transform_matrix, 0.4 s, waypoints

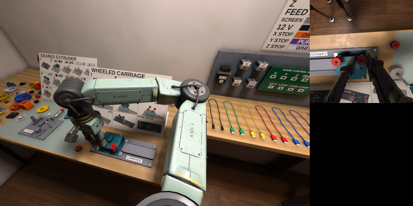R 448 314 76, 0 0 -100, 6 100 0, 29. Base. Camera 238 21 522, 73 18 -65, 24 -97 0
matrix: -0.998 0.065 -0.001 0.448 0.065 0.998 -0.003 0.314 0.001 -0.003 -1.000 0.076; gripper: 0.029
base: 0.000 0.000 0.000

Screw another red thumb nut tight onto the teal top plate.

matrix: -0.648 -0.761 -0.002 0.448 -0.761 0.648 -0.005 0.314 0.006 -0.002 -1.000 0.076; gripper: 0.030
